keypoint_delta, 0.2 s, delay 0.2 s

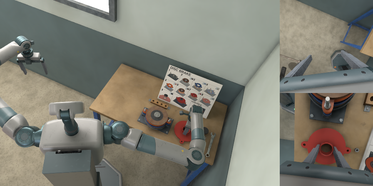R 465 1414 736, 0 100 -1, 42 1 91, 59. L -627 1172 1010, 0 100 0, 100 0 9, 128. Base. Camera 1442, 7 80 60, 100 -8 0

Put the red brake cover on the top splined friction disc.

R485400504504501523498499483 L498500499501499500501500500 B500500500
